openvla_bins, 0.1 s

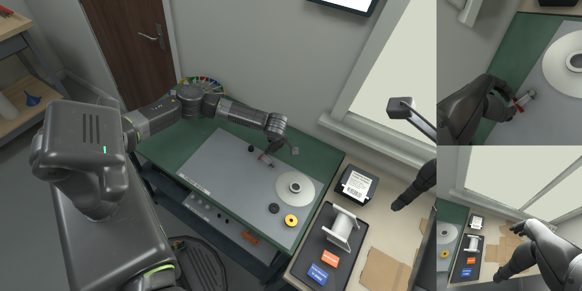R 353 76 439, 1 59 81, 87 -41 28, 96, tips 15 -12 123, 21 106 124, 4 106 125, -13 107 122, -28 104 102. L 215 20 1044, -33 56 76, -76 33 -57, 15, tips 15 -32 125, 24 -62 125, 7 -62 125, -10 -40 66, -22 -39 59. Base. Camera 943, -1 -59 -80

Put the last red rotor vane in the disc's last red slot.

128 128 128 128 128 128 255 128 128 128 128 128 128 128 128 128 128 128 128 128 128 128 128 132 132 128 129 129 41 128 128 128 128 128 128 128 128 128 128 128 128 128 128 128 128 128 128
